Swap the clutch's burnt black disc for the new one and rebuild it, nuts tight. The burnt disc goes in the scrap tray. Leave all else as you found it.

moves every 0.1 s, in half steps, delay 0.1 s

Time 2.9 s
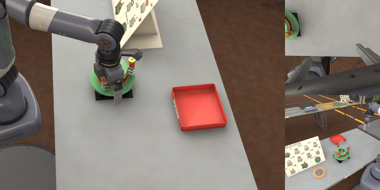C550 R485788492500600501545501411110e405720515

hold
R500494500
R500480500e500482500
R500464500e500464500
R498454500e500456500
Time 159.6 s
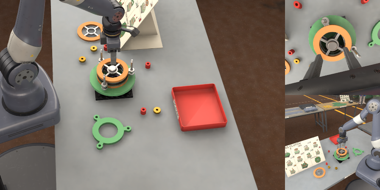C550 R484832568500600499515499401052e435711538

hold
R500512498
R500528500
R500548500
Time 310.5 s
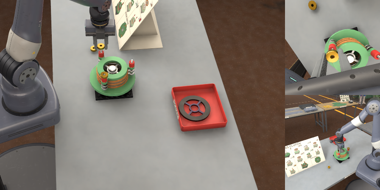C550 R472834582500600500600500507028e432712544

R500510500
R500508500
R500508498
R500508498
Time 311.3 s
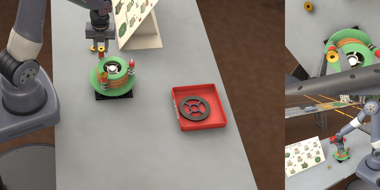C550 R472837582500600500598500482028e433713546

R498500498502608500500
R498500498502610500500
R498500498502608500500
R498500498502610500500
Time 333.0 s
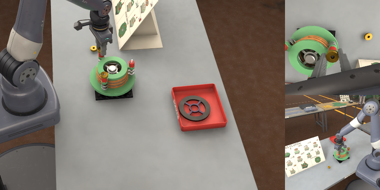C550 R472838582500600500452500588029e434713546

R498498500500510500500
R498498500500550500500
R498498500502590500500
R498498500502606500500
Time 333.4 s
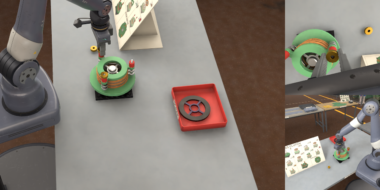C550 R472838582500600500486500599028e434713546

R498498500502608500500
R498498500502608500500
R498498500502608500500
R498498500502610500500
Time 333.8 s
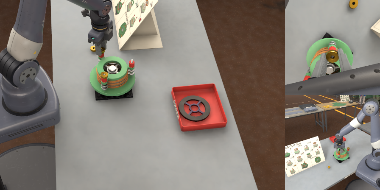C550 R472838582500600499569501572028e434713546

R498498500504612500500
R498498500504612498500
R498498500502612498500
R498498500502608500500
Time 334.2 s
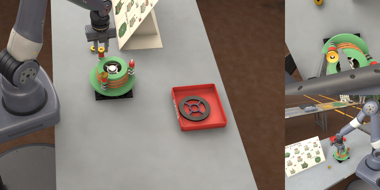C550 R472838582500600500600500507028e434713546

R498498500502608500500
R498498500502610500500
R498498500502612500500
R498498500502610500500
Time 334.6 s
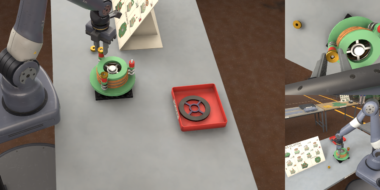C550 R472838582500600500574500432028e434713546

R498498500502610500500
R498498500502608498500
R498498500502610498500
R498498500502610500500
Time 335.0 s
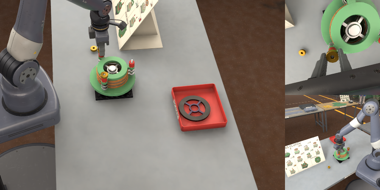C550 R472838582500600499501499400028e434713546

R498498500502612500500
R498498500504608500500
R498498500504608500500
R498498500502612500500
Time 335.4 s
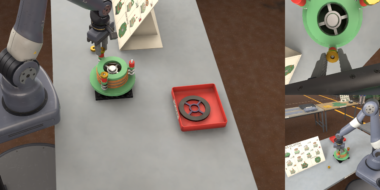C550 R472838582500600499426499432028e434713546

R498498500502608498500
R498498500502608498500
R498498500502610498500
R498498500502612498500
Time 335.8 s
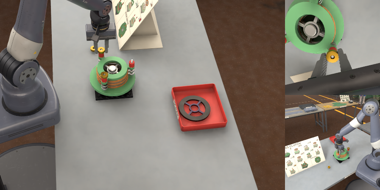C550 R472838582500600499400500507028e434714546

R498498500502600498500
R498498500502560498500
hold
hold
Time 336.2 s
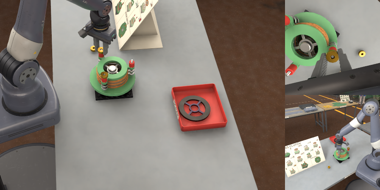C550 R472838582500600500414500551028e434713546

R500500498500500500500
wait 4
R498498498500500500510
hold
hold
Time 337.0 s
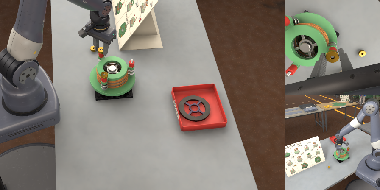C550 R472838582500600500414500551038e434713546

R500500500
R500500500500480500500
R500500500500438500500
R500498500500406500500
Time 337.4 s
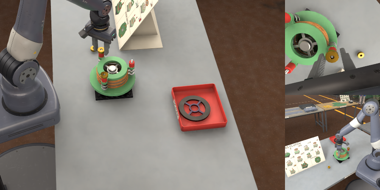C550 R472839583500600500405500532038e434713546

R500498500500392500500
R500498498500390500500
R500500498500394500500
R500500498500392500500
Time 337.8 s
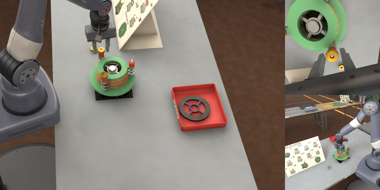C550 R472838583500600500412500453038e434713546

R498500498500392500500
R498498498500392500500
R500498498498394500500
R500500498498390500500
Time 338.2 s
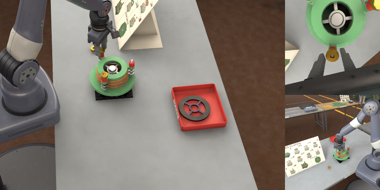C550 R472838583500600500475500403038e434713546

R500500498500394500500
R500498498500392500500
R500498498498392500500
R500500498498392500500
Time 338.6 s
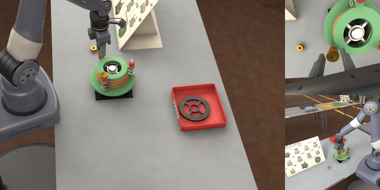C550 R472838583500600500554500416038e434713546

R500500500500392500500
R500500498500394500500
R500498498500390500500
R500498498500390500500
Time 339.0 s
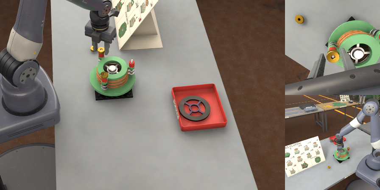C550 R472838583500600500598500482038e434713546

R500500498500392498500
R500500498498392498500
R500498498498394500500
R500498500498392500500
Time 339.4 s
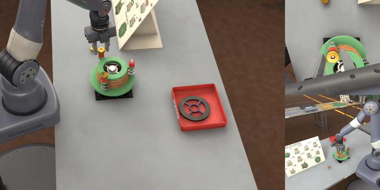C550 R472838583500600500574500567038e434713546

R500500498500390500500
R500500498500390500500
R500500498500390500500
R498498500500392500500
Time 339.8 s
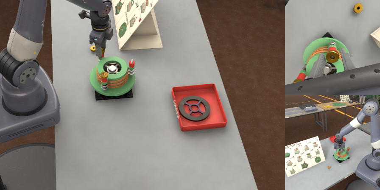C550 R472838583500600500511500599038e434713546

R500498498500392500500
R500498498500412500500
R500500498500454500500
hold
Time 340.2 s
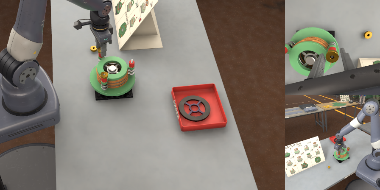C550 R472838583500600500452500588038e434713546

hold
R500498498500502498462
hold
R500500498500500500500
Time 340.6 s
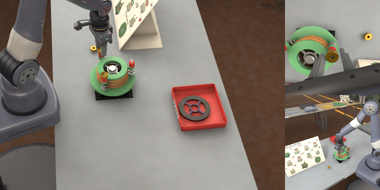C550 R472838582501600500452500588029e434713546

R498500500
hold
hold
R498500500500520500500
R498500500500564500500
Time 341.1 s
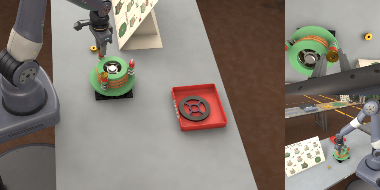C550 R472838582501600500453500588028e434713546

R498500500502598500500
R498500500502608500500
R498500500502606500500
R498500500502608500500
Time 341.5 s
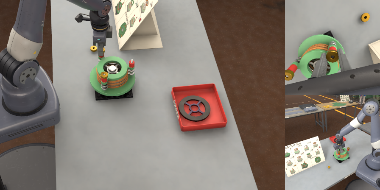C550 R472838582501600499521500598028e434713546

R498500500504610500500
R498500500504610500500
R498500500502610500500
R498500500502610500500
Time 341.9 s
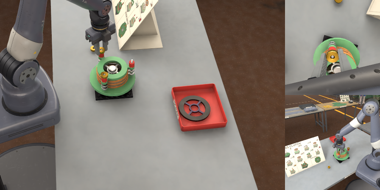C550 R472838583500600499586500551028e434713546

R498500500502610500500
R498500500502610500500
R498500500502610500500
R498500500502608498500
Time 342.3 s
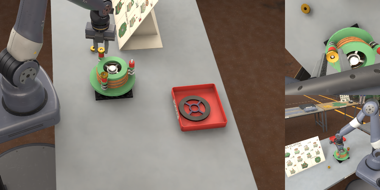C550 R472838583500600499596500472028e434714547

R498500500502610498500
R498500500502608500500
R498500500502612500500
R496500500502610500500
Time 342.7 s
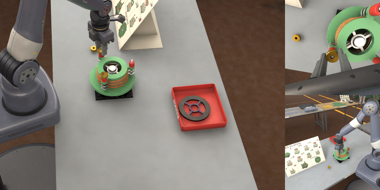C550 R472838582500600499544499410028e434714547

R496500500502608500500
R496500500502610500500
R496500500504608500500
R496500500504612500500
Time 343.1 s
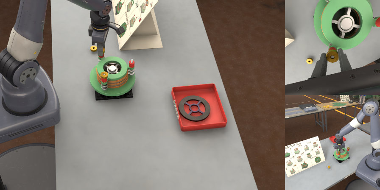C550 R472839582500600499466499406028e434714546

R496500500502612500500
R498500500502612500500
R498500500502602500500
R498500500502580500500
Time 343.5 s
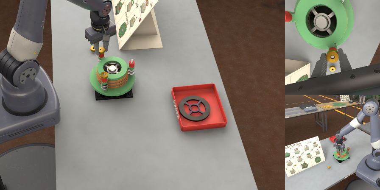C550 R472839582500600500408500460028e434714546

R498500500502566500500
R498500500502560500500
R498500500502554500500
R498500500500544500500
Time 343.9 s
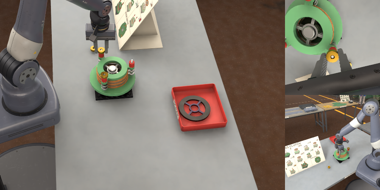C550 R472839582500600500400500506029e434713546

R498500500500534500500
R498500500502532500500
R498500500502526500500
R498500498500516500500
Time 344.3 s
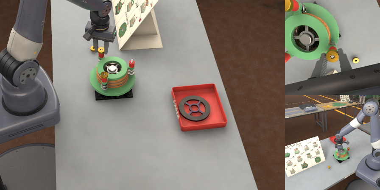C550 R472839583500600500404500528029e434713546

hold
hold
R496500498500504500513
hold
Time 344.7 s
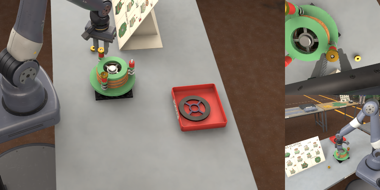C550 R472839583500600500405500531029e434713546

hold
hold
R500498498
R500488498
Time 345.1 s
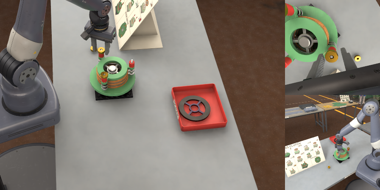C550 R471839583500600500406500533042e434713546

R500472498500498500500
R500446500500484500500
R498424506500466500500
R493420520500452500500
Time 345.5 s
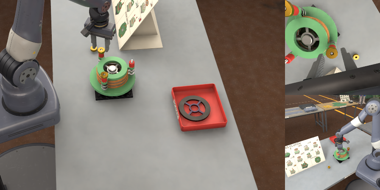C550 R472830583501600500403500525042e428710541

R488430535498442500500
R483458555498434500500
R478490571500428502500
R474524579500418502500
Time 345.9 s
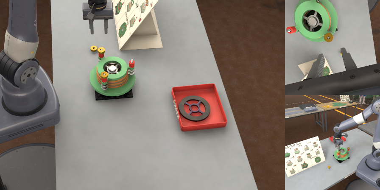C550 R468818593501600500402501479042e425710542

R474548583500408500500
R478568573500402500500
R481582559500402500500
R486592543500406500500
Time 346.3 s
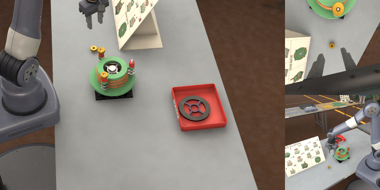C550 R463830609500600499439500421042e430717558

R490602531500410500500
R495598518502424500500
R496588508502438500500
R498564502500456500500
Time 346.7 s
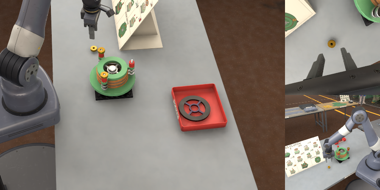C550 R461851616500600500498500400042e437727572

R500538500500476500500
R500518498502488500500
hold
hold
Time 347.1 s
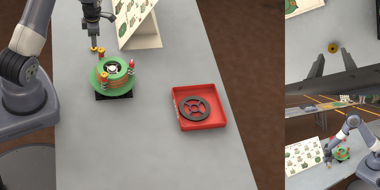C550 R461859616500600500516500401042e438730575

hold
R500508498
R498518498
R498530498
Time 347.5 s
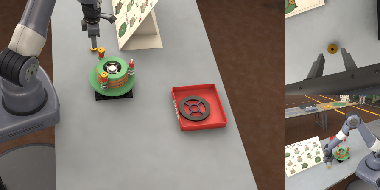C550 R461861616500600500515500401042e439732576

R498538498
R500536498
R500528498
R500518498
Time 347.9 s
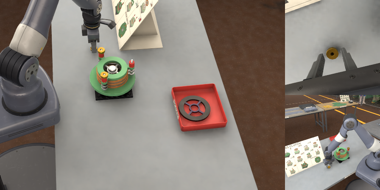C550 R461869616500600500515500401042e441736580

R500510498
R500504498
hold
hold
